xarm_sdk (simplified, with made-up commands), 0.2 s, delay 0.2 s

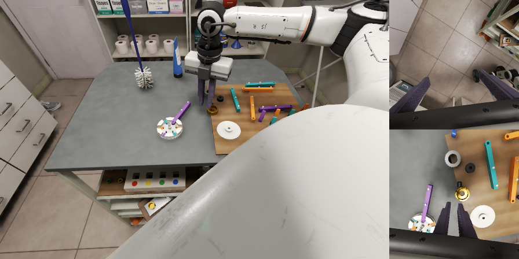R 439 -387 70, 0 0 -100, -89 -45 -1, 18. L 388 483 222, 0 0 -100, 0 -100 0, 128. Base. Head -42 50. Camera 127 -52 474, 47 -43 -77, -67 -74 0
right.set_servo_cartesian([438.9, -386.9, 69.7, -179.7, 0.1, -63.2])
right.set_gripper_position(120)
left.set_servo_cartesian([388.2, 483.2, 222.3, 180.0, 0.0, 0.0])
left.set_gripper_position(850)
base.move(0.0, 0.0, 0.0)
head.move(-42.2, 50.3)

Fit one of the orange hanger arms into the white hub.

right.set_servo_cartesian([379.6, -459.2, 71.9, -179.7, -0.2, -56.9])
left.set_servo_cartesian([388.4, 483.4, 222.1, 180.0, 0.0, 0.0])
base.move(-0.2, 0.0, 0.0)
head.move(-42.1, 50.3)
